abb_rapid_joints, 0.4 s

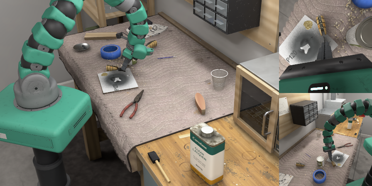R joints 50 16 -23 22 62 22 32, 518 -136 31, 0 43 -90, 100 2 0, 1. Torso joints 421. Camera -1072 -898 980, 78 34 -53, 36 -93 -7
MoveAbsJ [49.6,15.7,-22.5,21.6,61.7,22.0,31.9], vmax, fine, tool0;
g_MoveTo 1.3;
Set_torso [421.3];

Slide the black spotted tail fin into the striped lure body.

MoveAbsJ [49.4,15.6,-22.5,21.6,61.7,22.1,32.3], vmax, fine, tool0;
g_MoveTo 4.1;
